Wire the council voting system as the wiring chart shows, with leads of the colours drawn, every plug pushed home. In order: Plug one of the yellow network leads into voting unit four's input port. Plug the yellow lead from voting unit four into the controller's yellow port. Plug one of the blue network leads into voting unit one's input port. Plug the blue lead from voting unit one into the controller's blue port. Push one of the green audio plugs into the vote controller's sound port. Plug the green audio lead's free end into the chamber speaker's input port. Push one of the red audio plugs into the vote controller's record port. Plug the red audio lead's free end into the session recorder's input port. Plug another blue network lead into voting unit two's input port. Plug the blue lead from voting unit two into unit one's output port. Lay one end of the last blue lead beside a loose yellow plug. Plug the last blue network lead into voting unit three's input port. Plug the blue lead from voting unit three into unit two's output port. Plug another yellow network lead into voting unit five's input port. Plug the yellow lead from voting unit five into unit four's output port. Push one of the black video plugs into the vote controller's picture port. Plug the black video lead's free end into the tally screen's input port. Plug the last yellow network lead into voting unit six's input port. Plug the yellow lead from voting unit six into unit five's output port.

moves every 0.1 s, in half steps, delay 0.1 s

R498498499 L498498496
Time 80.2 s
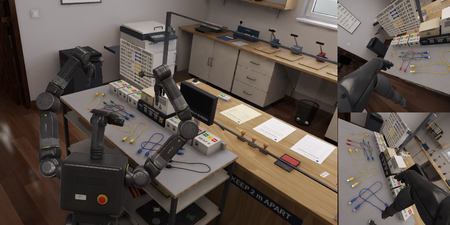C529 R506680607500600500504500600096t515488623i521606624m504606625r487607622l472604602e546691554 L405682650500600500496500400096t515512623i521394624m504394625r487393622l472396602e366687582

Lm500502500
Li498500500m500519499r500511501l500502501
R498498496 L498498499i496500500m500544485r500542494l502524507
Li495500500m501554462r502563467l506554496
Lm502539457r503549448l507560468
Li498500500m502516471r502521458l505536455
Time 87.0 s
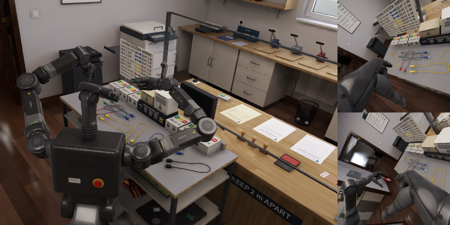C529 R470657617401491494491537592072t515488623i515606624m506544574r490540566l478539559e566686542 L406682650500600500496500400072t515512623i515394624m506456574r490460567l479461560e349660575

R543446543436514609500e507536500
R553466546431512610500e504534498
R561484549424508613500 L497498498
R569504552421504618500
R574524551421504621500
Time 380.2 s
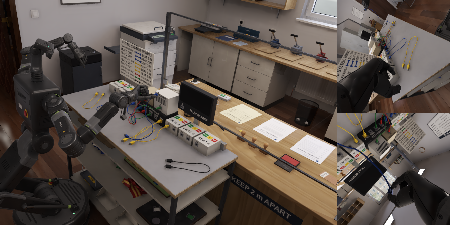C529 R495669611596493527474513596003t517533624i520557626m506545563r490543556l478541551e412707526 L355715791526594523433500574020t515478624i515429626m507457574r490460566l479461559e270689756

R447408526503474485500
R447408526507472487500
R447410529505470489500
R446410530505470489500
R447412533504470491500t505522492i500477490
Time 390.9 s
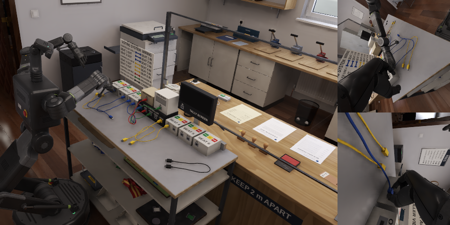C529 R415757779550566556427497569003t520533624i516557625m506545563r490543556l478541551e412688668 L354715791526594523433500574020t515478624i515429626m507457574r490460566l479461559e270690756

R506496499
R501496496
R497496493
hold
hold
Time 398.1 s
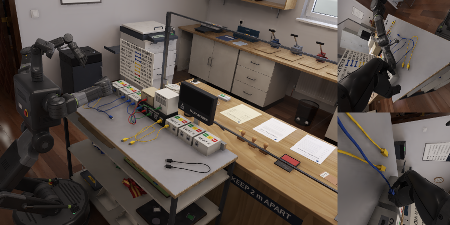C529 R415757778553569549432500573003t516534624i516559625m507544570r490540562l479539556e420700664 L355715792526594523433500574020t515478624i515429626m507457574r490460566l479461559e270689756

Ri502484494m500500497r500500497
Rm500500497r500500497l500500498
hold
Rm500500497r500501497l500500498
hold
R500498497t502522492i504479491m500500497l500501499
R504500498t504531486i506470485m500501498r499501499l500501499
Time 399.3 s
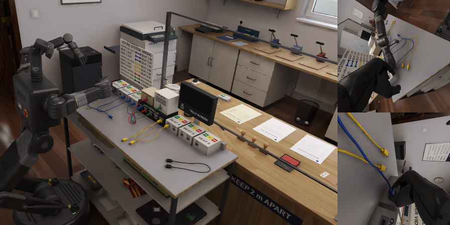C529 R415757778552569549432500573002t516535624i516559625m507545563r490542556l478541551e420703664 L354715791526594523433500574020t515478624i515429626m507457574r490460566l479461559e270689756

R528502505e498520503
R533504506e498520503
R531504508e496520502
Re496520502
R523504509
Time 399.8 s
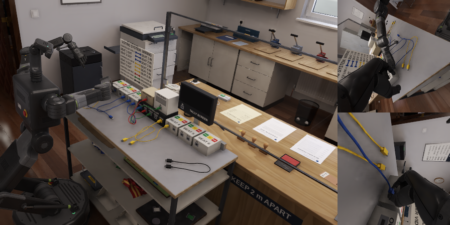C529 R416757779552570550431500572002t519535624i516559625m507545563r490542556l478541551e420707663 L354715791526594523433500574020t515478624i515429626m507457574r490460566l479461559e270689756

R522504511
hold
hold
hold
R512502501500502500500t500522492i504480492e500512500 Lt500501500i500501500
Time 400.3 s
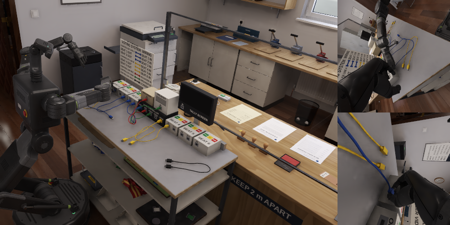C529 R416757779552570549431500573003t519534624i516558624m507545563r490542556l478541551e420707664 L354715791526594523433500574020t515478624i515429626m507457574r490460566l479461559e270689756

R502498497500500500500t500505499i501495499e505512496 Lt500496500i500506499r500500499
R500500497t499499500i498500500 Lt500499500i500502500r499500500
R496500495t499499500i495501499 L503498495t500496499i500504499
R489484485t500499499i499502499e510500493 L511502478501506498500t499500500i499499500r500500501
R478466469t500499499i499502499e524500480 L523508457502514497500
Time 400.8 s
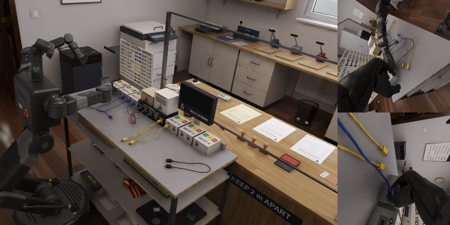C529 R416757779552570549431500573007t519531624i517560625m507545563r490542556l478541551e422709663 L355715792526594523433500574015t516475624i515433625m507457574r490460566l479461559e270690757

R480452446499500502500t499493500i499507500m500499503r500499502l500499501e543496464 L538516436503522495500
R495448425498500503500t497491500i498509501m500498507r500497503l501497503 L550522423505528493500i500499500
R521452409497500505500m500498507r500499506l501498505 L557526417506534492500
R541460401494500505500t497497501i499504501m499500506r500499504 L557526417506538492500
R555466399493502507500t498499500m499500504 L554524421504538491500
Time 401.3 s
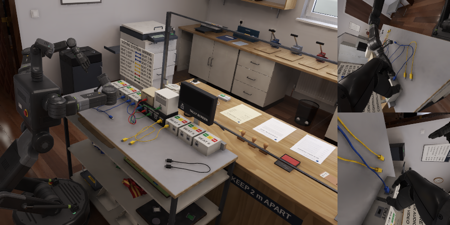C529 R415746763551572548431499573019t517523624i515570625m507543570r490540561l479539555e437705648 L366721775535591520452500588017t515476624i515431625m507457574r490460566l479461559e274691758

R559470400493502507500t499500500i500501500r500500502l500500502 L552522424503538490500e532504510
R560472403493500507500m500500502r500500502 L550520427504538488500e537500510
R561472401491500509500r500500502l500500502 L547520428503538490500e540500509
R563472402491500509500r500500502 L547520428503538490500
R563474402491500509500r500500502l500500502 L547520431501536488500
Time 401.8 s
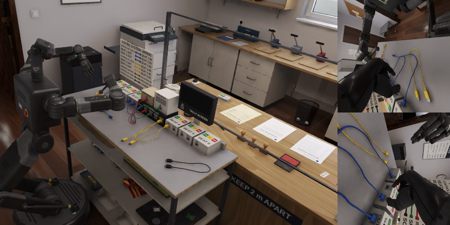C529 R431739736546578543432499573020t515522624i515572625m506543574r490540564l478539558e450701624 L381727754549587507487500599017t515476624i515431625m507457574r490460566l479461559e283692760

R563474402491500509500e526484405 L548520433500538490500
R563472402491500509500 L548520433500538490500
R561472404491502509500 L548520433498538489500e561510504
R563470402491502509500 L548518433498536489500
R563472402491500509500 L548518433498536489500
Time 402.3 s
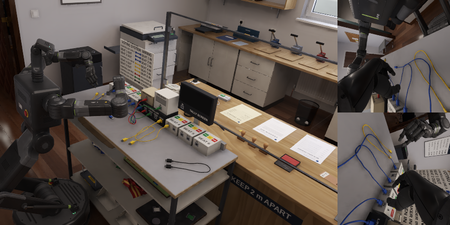C529 R446732712541583538432500574020t515522624i515572625m506543574r490540566l478539560e454698601 L394733737556582489519500598017t515476624i515431625m507457574r490460566l479461559e299695762

R563474402491500509500 L547522431497538490500
R563474405491500509500 L549522432497538490500e580518491
R563474405491500509500 L549522432497538490500e584516486
R561472404491500509500 L553524430495536489500e586520480
R560472403493500507500 L554528428494536491500e590526474
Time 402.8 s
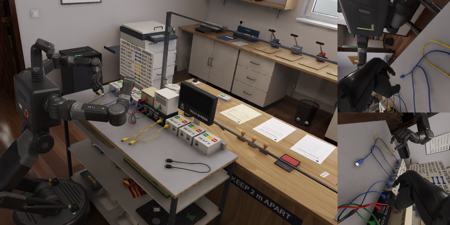C529 R461727689535588533432500574020t515522624i515572625m506543574r490540566l478539560e453698581 L405738720556577469548500588017t515476624i515431625m507457574r490460566l479461559e319700759

R561472404493502507500 L556530425494538491500e597538464
R560474405493502507500 L556534422494538491500e601550454
R560472405493500507500 L559538421493536493500e600558443
R559472407493500507500 L555540426495530494500e591554437
R558472409493502507500 L541544443496520495500e567542447
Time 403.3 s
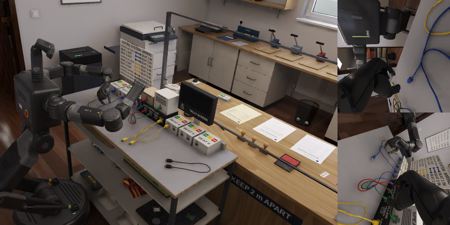C529 R476721665530592528433500574020t515522624i515572625m506543574r490540566l478539560e449698569 L420747700548571448574501568017t515476624i515431625m507457574r490460566l479461559e344712747

R553474412494502505500 L523542465498510496500e537526465
R542478427495500504500 L508530486
R532482444496500502500 L499518494
R520488465496500502500
R511492481 L497502500
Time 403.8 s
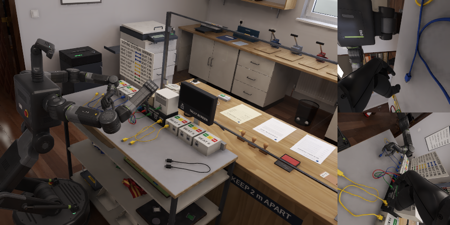C529 R488716646526594524433499574020t515522624i515572625m506543574r490540566l478539560e447696565 L425755693545569444578500562017t515476624i515431625m507457574r490460566l479461559e349717742

hold
hold
hold
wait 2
R496498502 L496496502
R495498504
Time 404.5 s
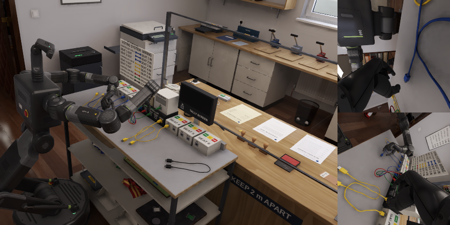C529 R489715644525594523433500574020t515522624i515572625m506543574r490540566l478539560e448696566 L425755693545569444578500563017t515476624i515431625m507457574r490460566l479461559e349717742

hold
hold
hold
L498514499502496501500
L500530500502492501500
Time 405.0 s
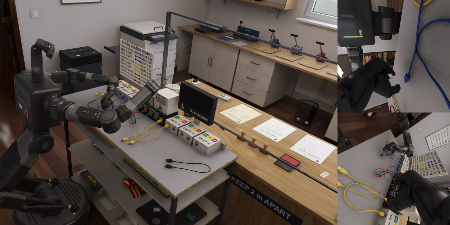C529 R489715645525594523433500574020t515522624i515572625m506543574r490540566l478539560e448696566 L425756693546570444577500563017t515476624i515431625m507457574r490460566l479461559e349717742

L498540499500490503500
L499538502500492500500
R496496499 L497530500500496500500
L497518500
L498508499
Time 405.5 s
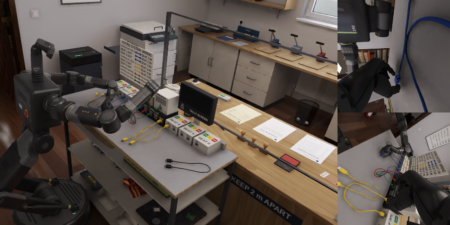C529 R489715644525594523433500574020t515522624i515572625m506543574r490540566l478539560e448696565 L425765693548570447574500567017t515476624i515431625m507457574r490460566l479461559e347722742

hold
hold
hold
Lt500496500i500504500
hold
Lt500496500i500504500
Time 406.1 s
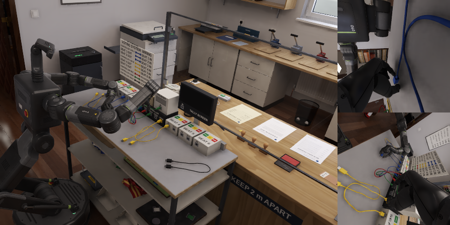C529 R489715644525594523433500574020t515522624i515572625m506543574r490540566l478539560e448696565 L425765693548570447574500567013t515473624i515434625m507457574r490460566l479461559e347722742

Lt500497500i500504500
Lt500497500i500504500
Lt500497500i500504500
Lt500497500i500504500
Lt500497500i501504500
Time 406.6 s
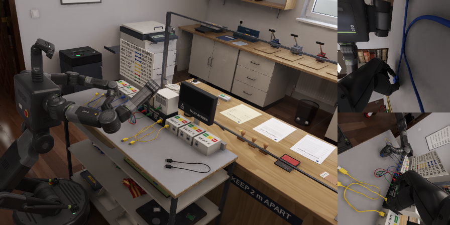C529 R489715644525594523433500574020t515522624i515572625m506543574r490540566l478539560e448696565 L425765693548570447574500567006t515469624i515439625m507457574r490460566l479461559e347722742

Lt500499500i500501500
Lt501495499i501506498r500500499
Lt501489497i502512496m500500497r500500497l500500498
Lt502484495i503516494l501500497
Lm500500497r500500497
Lt501483494i502516494m500500497r500500497l501499497
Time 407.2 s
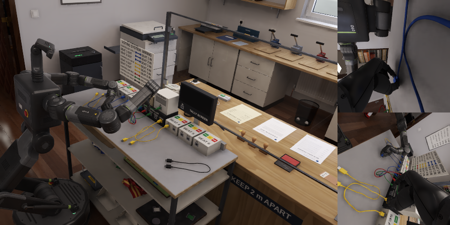C529 R489715644525594523433500574020t515522624i515572625m506543574r490540566l478539560e448696566 L425765693548570447574500567003t515467624i516441625m507456571r490460563l479461557e347722742

Lm500500497r500500497
Lm500500497r500500497l500500498
L497494500t502484495m500500497r500500497l500500498
L494486501
L493474503m500500497r500499498l500499498e499482509
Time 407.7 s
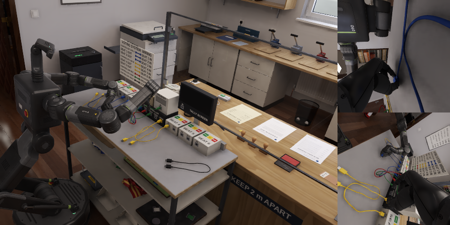C529 R489715644525594523433500574020t515522624i515572625m506543574r490540566l478539560e448696566 L425764693548570447574500567003t515467624i516441625m507456566r490460559l479460553e347722742

L492464504
L494458505
R497496500 L494458505m500499498r499499499l500499499
L494466505
L495476504
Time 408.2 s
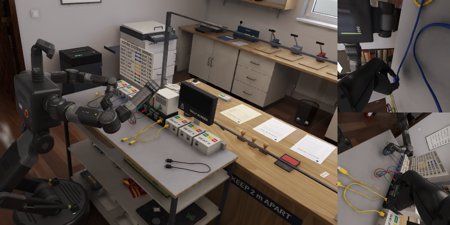C529 R489715644525594523433500574020t515522624i515572625m506543574r490540566l478539560e448696566 L424756694548570447574500567003t515467624i516441625m507456563r490459557l478459551e346717744

L496486502r500499499
L497492500
hold
hold
hold
L494486508500492500500
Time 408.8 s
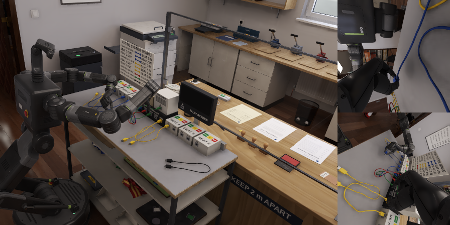C529 R489715644525594523433500574020t515522624i515572625m506543574r490540566l478539560e448696566 L424754695548570447574500567003t515467624i516441625m507455563r490458556l478458551e346717745

L492476519500484500500
L489474536500474500500e459484530
L485482548500468500500
L483488554500464500500
L483492554500464500500
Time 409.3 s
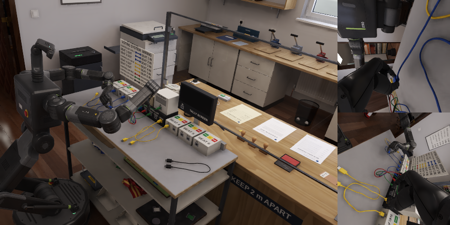C529 R489715644525594523433500574020t515522624i515572625m506543574r490540566l478539560e448696566 L423750703557571458559500580003t515467624i516441625m507455563r490458556l478458551e335714752

L486494554500462500500
L486496551500462500500
L486498547498462499500e445492522
L486498547498462499500
L486496547500462500500
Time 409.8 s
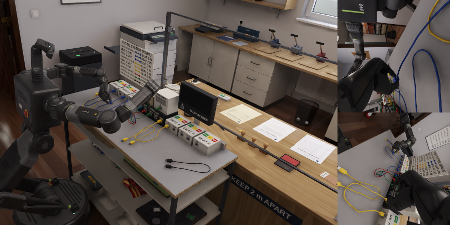C529 R489715644525594523433500574020t515522624i515572625m506543574r490540566l478539560e448696566 L420749718568570481526501596003t515467624i516441625m507455563r490458556l478458551e320713758

L486498547499462502500
L489498546500462500500
L490498545500462500500
L487498545500462500500e457482509
L487498545498462499500e461478506
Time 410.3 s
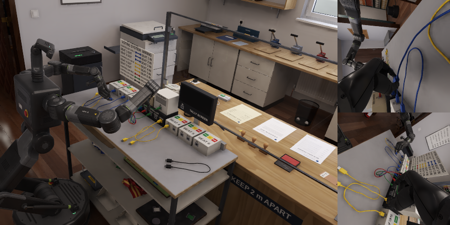C529 R489715644525594523433500574020t515522624i515572625m506543574r490540566l478539560e448696566 L418749730570571502496501600003t515467624i516441625m507455563r490458556l478458551e308711761

L489500546500462500500
L491502547500462500500
L490504549500462500500
L488506551500460500500
L490512549500460500500
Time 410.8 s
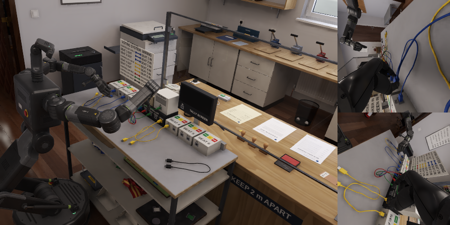C529 R489715644525594523433500574020t515522624i515572625m506543574r490540566l478539560e448696566 L416750743565571525463501593003t515467624i516441625m507455563r490458556l478458551e300705762

L492522546500462500500
L506528546500462500500e510472500
L523526543498466499500e530476499
L535514540498476499500e541486497
L536506536500488500500
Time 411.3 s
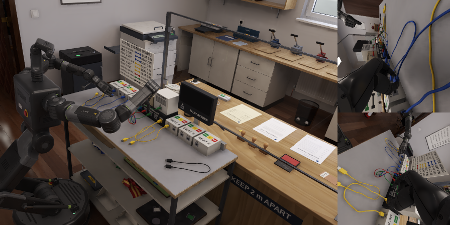C529 R489715644525594523433500574020t515522624i515572625m506543574r490540566l478539560e448696566 L418756755554572544436502576003t515467624i516441625m507455563r490458556l478458551e304700762

L527496527t503484494r500499499
L514500515
hold
hold
L497496500
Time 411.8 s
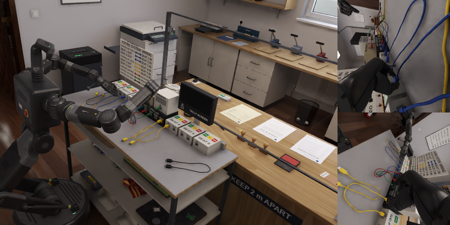C529 R489715644525594523433500574020t515522624i515572625m506543574r490540566l478539560e448696566 L423757760553572546433502574003t516466624i516441625m507455563r490457556l478458551e308701761

hold
hold
L505498506502502501500
L511500513504506501500
L513500512
L509500509
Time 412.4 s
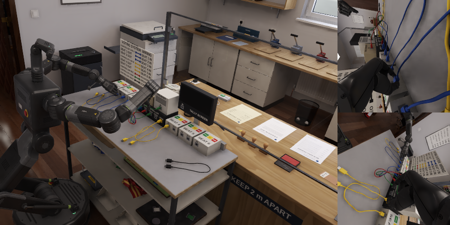C529 R489715644525594523433500574020t515522624i515572625m506543574r490540566l478539560e448696566 L425757762554571546435500576003t516466624i516441625m507455563r490457556l478458551e309703761

L507496507
L504498508
L504498508
L504498508
L504498508
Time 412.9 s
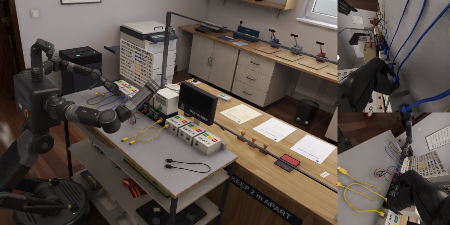C529 R489715644525594523433500574020t515522624i515572625m506543574r490540566l478539560e448696566 L427757763554571545435500576003t517466624i516441625m507455563r490457556l478458551e311704761

hold
hold
Lt500485495
hold
hold
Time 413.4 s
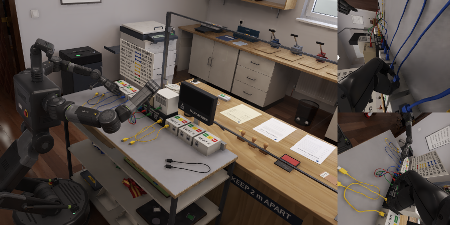C529 R489715644525594523433500574020t515522624i515572625m506543574r490540566l478539560e448696566 L427757764554571545435500576003t517466624i516441625m507455563r490457556l478458551e312704761

hold
L501498508
L502498514t501476491i505524490m500500501r500500501
L504500518t502470486i506530485
L504500522t502469486i506531484
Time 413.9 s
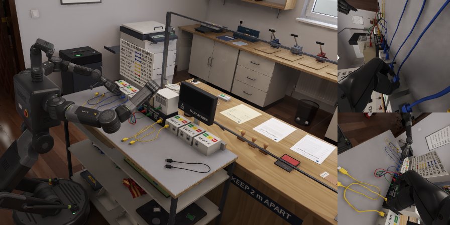C529 R489715644525594523433500574020t515522624i515572625m506543574r490540566l478539560e448696566 L428757764554571545436500577002t517465623i516441625m507455563r490457556l478458551e312705761

L506500526r500499499
L507500527t501471487m500500499
L507498527503498500500t502471486
L507502522
L507500517
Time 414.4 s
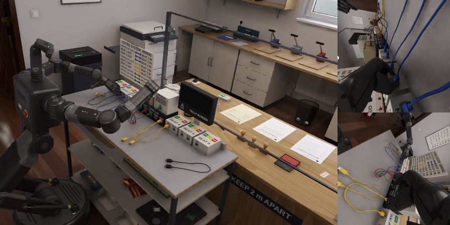C529 R489715644525594523433500574020t515522624i515572625m506543574r490540566l478539560e448696566 L429757766554571545436500577001t518464623i517440625m507455563r490457556l478458551e313706760

L510500514
Le508494499
hold
hold
hold
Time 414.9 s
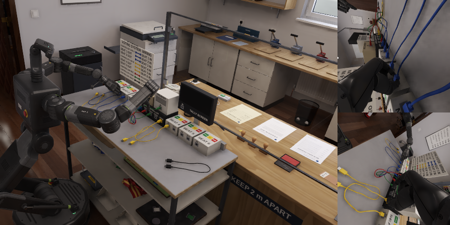C529 R489715644525594523433500574020t515522624i515572625m506543574r490540566l478539560e448696566 L429757766553571545436499577001t518464623i517440625m507455562r490457556l478458551e314705760

hold
L501498508t500485495i502517494
L497498500500500500500t500501500i500501500
L497498500i500499500
L496494499t500501500i500499500
L484482488t500501500i500498500
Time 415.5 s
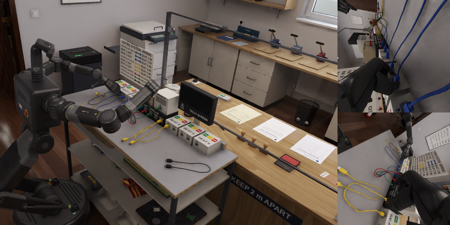C529 R489715645525594523433500574020t515522624i515572625m506543574r490540566l478539560e448696566 L429757766553572545436499577005t518467623i517438626m507455562r490457556l478458551e313705761

L469466478t500502500i500498500
L447450482500496500500t499508500i500493499m500501504r500502504l500501503e451454507
L430444494500492500500t498508501i499494500m500501506r500501503
L417446524498488499500t498506501m499500507r500502507l501502506
L412456550498486499500t498503500m499500506r500501504
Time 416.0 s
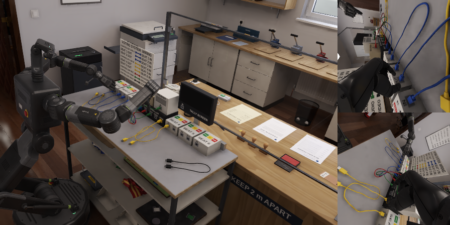C529 R489715644525594523433500574020t515522624i515572625m506543574r490540566l478539560e448696566 L413745766551571548431500573017t517475624i516431626m506456569r490459562l479461556e299696762

L411466569500484500500m500500505r500500503l500500503e415492496
L413474573500484500500t499501500m500500502r500500502l500500502e424496493
Re498494499 L416482573500484500500m500500502l500500502e428504490
L413488573500482500500r500500502e430510487
L413490573500482500500r500500502e433506484
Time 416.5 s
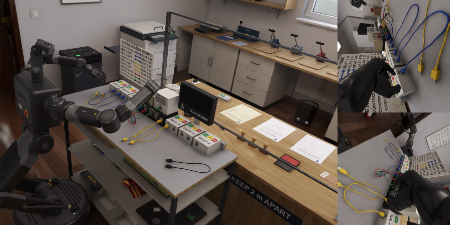C529 R489715645525594523433500574020t515522624i515572625m506543574r490540566l478539560e447696565 L391739785544571555421500562018t515476624i516430626m506457574r490459565l478461559e279696760

L412494575500482500500m500500501r500501501e437506482
L412496575500482500500r500501501
L412498575503480500500
L412500575502480501500
L412498575500480500500
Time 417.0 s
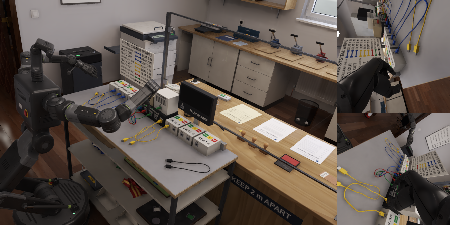C529 R489715645525594523433500574020t515522624i515572625m506543574r490540566l478539560e447695565 L369739804534571562412500548018t515476624i516430626m506457574r490460566l478461559e264699755

L413496573500480500500
L412500575502480501500
L414500576503482500500
L414502576501482498500
L413504573500482500500
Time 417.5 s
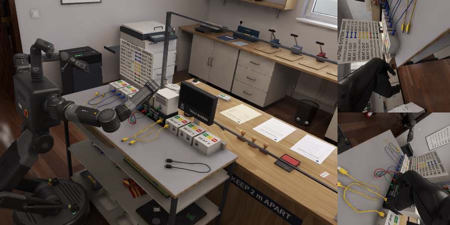C529 R489715645525594523433500574020t515522624i515572625m506543574r490540566l478539560e447695565 L349740822525570567406500535018t515476624i516430626m506457574r490460566l478461559e256701751

L413508573500482500500
L413514573502482501500
L416520573502484501500
L420526571502484501500e505498506
L423532566501486498500
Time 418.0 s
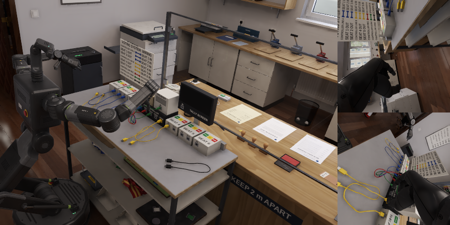C529 R489715645525594523433500574020t515522624i515572625m506543574r490540566l478539560e447695565 L327744841515570570402500521018t515476624i516430626m506457574r490460566l478461559e255702750

L435528557501488498500
L448524542502492501500
L470512525502496501500
L483506513
L494502505500498500500
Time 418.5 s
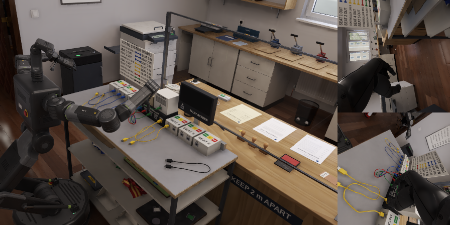C529 R489715645525594523433500574020t515522624i515572625m506543574r490540566l478539560e447695565 L315750851511570571401500515018t515476624i516430626m506457574r490460566l478461559e258703752

hold
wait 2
L500496497
hold
B500495500
B500487500
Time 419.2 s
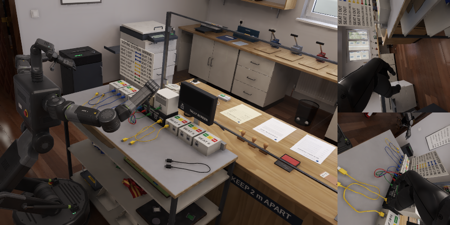C529 R489715645525594523433500574020t515522624i515572625m506543574r490540566l478539560e448695565 L315750851510570571401500514018t515476624i516430626m506457574r490460566l478461559e259703752

B500477500
B500468499
B500460499
B500452500
B501446500
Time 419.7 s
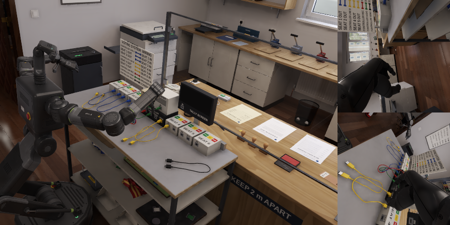C529 R499715633525594523433500574020t515522624i515572625m506543574r490540566l478539560e460696551 L326750839510570571401500514018t515476624i516430626m506457574r490460566l478461559e271703738

B501440499
B500435499
B500433500
B501432500
B501431499
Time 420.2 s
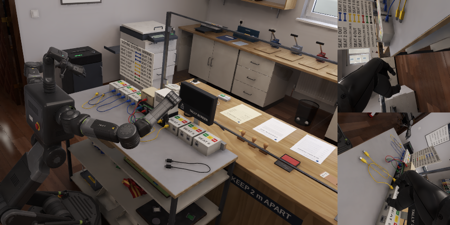C529 R522715608525594523433500574020t515522624i515572625m506543574r490540566l478539560e483695526 L349750815510570571401500514018t515476624i516430626m506457574r490460566l478461559e294703713

B500432499
B500434499
B500438500
B500443499
B500449499
